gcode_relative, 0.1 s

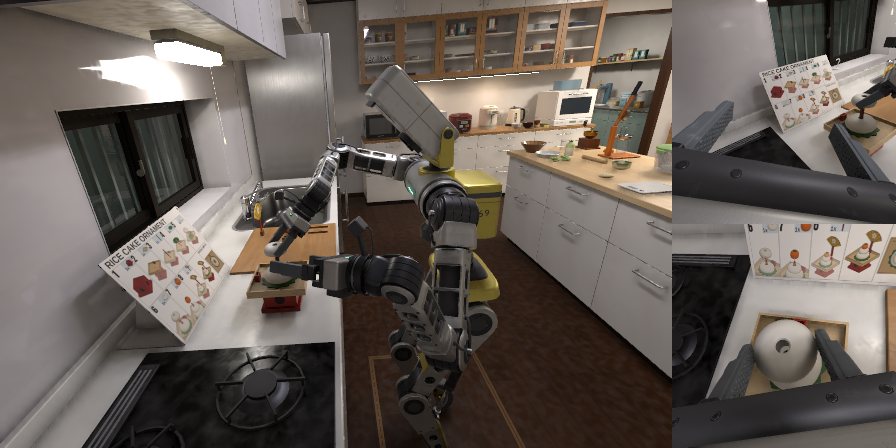R 525 82 193, 65 28 -70, 40 -92 0, 69. L 399 413 317, 88 -46 -7, -45 -81 -37, 110. Base. Camera 285 965 622, 6 -92 -38, -100 -3 -7

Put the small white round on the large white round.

T1 G91 G1 X0.2 Y-0.2 Z-12.0 A0.0 B0.0 C0.0 S59.1
